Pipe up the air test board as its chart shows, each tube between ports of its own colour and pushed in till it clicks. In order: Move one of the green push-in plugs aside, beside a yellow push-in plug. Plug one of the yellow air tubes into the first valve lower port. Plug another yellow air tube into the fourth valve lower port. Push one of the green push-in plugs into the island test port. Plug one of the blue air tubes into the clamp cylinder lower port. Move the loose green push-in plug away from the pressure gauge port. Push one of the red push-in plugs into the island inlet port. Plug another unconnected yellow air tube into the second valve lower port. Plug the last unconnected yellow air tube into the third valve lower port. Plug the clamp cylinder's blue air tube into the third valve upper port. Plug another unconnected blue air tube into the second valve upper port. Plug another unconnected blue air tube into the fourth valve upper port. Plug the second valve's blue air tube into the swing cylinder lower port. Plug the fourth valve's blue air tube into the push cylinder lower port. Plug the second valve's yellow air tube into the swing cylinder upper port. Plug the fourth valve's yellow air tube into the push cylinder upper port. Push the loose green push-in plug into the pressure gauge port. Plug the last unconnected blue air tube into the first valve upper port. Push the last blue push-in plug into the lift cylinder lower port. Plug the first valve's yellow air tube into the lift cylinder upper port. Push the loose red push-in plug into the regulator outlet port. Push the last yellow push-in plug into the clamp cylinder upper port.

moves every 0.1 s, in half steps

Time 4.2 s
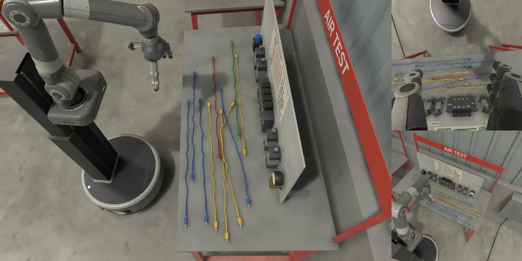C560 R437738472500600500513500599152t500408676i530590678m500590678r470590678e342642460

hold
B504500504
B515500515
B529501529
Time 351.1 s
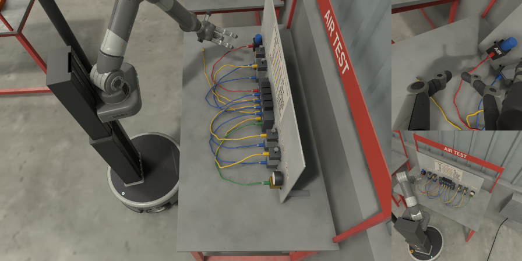C560 R501800583552576538577476441020t500477676i530625657m500520678r470625657e422668516

R472520500504468508500e571502431
R474522500504468508500e575510429
R474526498504468510500e579520425
R474528500506466510500e581530419
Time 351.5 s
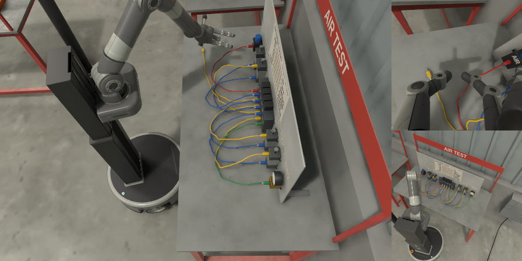C560 R495804583538578550590481461020t500477676i530625657m500520678r470625657e436670502

R474530498508468512500e585542413
R476530498508470512500e589556405
R478532498508468512500
R478538498508466514500
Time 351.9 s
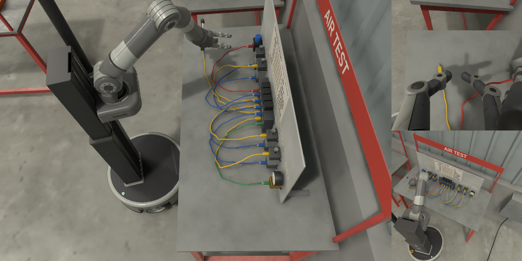C560 R489810584519577561598488484020t500477676i530625657m500521678r470625657e453681483

R478542498508468514500
R474548500508474514500
R472552502504482512500
R474550500500490510500
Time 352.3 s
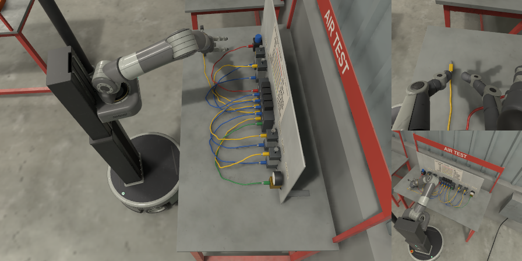C560 R483819585500575566600497503020t500477676i530625657m500521678r470625657e467701468

R480536500498496508500
R490518500
hold
hold
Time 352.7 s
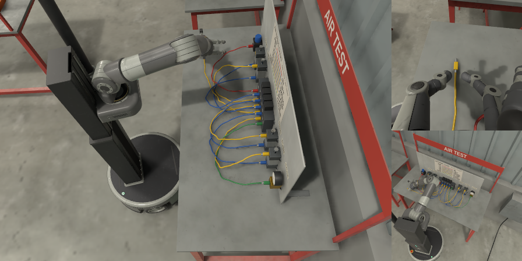C560 R481824585497575566600500505020t500477676i530625657m500521678r470625657e469706467

hold
R498508512
R496518526500502500500
R496530534
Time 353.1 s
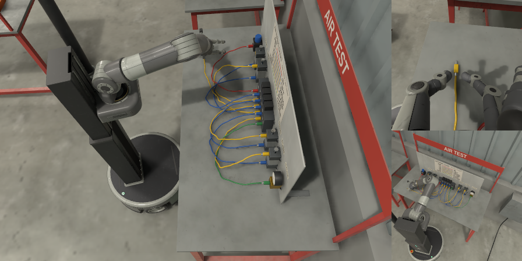C560 R480827589497575566600500505020t500477676i530625657m500521678r470625657e469707471

R496534532
R498532522
R500530512
R498522508500502500500
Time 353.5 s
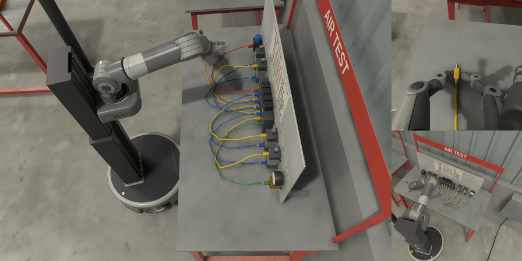C560 R480834594497575566600500504020t500477676i530625657m500521678r470625657e471712478

R500516504
R500508500
hold
Rr500499501
hold
Rt500504500m500496500
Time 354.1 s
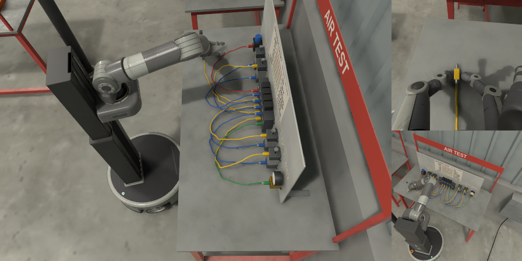C560 R479834594497575566600501504020t500477676i530625657m500521678r470626656e471713478

Rt500505500m500495500
Rm500495500
Rt500505500m500495500r500499501
Rt500506500m500495500
